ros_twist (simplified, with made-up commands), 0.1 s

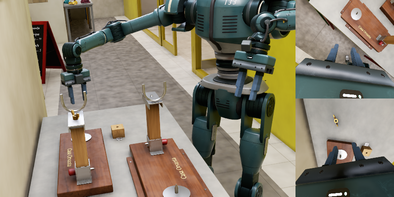R 501 -430 972, 2 3 -100, -96 28 -1, 44. L 442 288 1106, 35 -6 -94, -17 -98 0, 40. Base. Camera 1373 740 1477, -70 -63 -34, -65 76 -6

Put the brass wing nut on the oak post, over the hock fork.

right_twist: {linear: {x: 0.013, y: -0.174, z: -0.157}, angular: {x: -0.05, y: 0.02, z: 0.13}}
right_gripper: {position: 0.044}
left_twist: {linear: {x: 0.000, y: 0.000, z: 0.000}, angular: {x: 0.00, y: 0.00, z: 0.00}}
left_gripper: {position: 0.040}
cmd_vel: {linear: {x: 0.000, y: 0.000}, angular: {z: 0.00}}
